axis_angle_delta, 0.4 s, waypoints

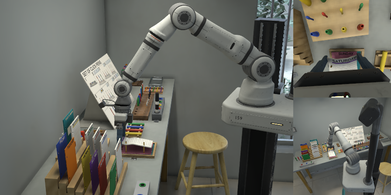R 417 -475 834, 13 1 -99, -92 -37 -13, 94. Base. Camera 1723 303 1531, -85 -43 -32, -45 89 0

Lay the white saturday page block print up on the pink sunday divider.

position: 0.0 0.0 -1.4; rotation: -0.48 0.09 -0.87 0.4; gripper: 9.3
base: 0.0 0.0 0.0
